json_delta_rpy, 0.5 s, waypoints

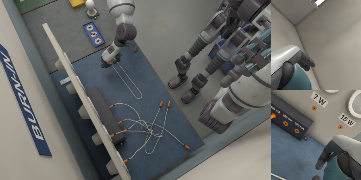R 639 -263 876, 0 -3 -100, 99 -15 0, 7, tips 24 39 133, 26 78 135, 8 54 93. L 641 270 1645, 96 -6 -27, -27 2 -96, 119, tips 21 14 152, 30 -130 154, 6 -130 154. Base. Camera 912 285 2021, -23 -27 -94, -79 62 2

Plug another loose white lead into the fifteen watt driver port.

{"right": {"position": {"x": -16.2, "y": -68.2, "z": -27.6}, "rotation": {"roll": 1.5, "pitch": -0.3, "yaw": -13.5}, "thumb": {"thumb_x": 0.2, "thumb_y": 0.6, "thumb_z": 0.2}, "index": {"index_x": 0.1, "index_y": -0.6, "index_z": 0.1}, "middle": {"middle_x": 0.0, "middle_y": 0.1, "middle_z": 0.0}}, "left": {"position": {"x": 0.0, "y": 0.1, "z": -0.2}, "rotation": {"roll": 0.0, "pitch": 0.0, "yaw": 0.1}, "thumb": {"thumb_x": 0.0, "thumb_y": -0.1, "thumb_z": 0.0}, "index": {"index_x": 0.0, "index_y": 0.1, "index_z": 0.0}, "middle": {"middle_x": 0.0, "middle_y": 0.1, "middle_z": 0.0}}}
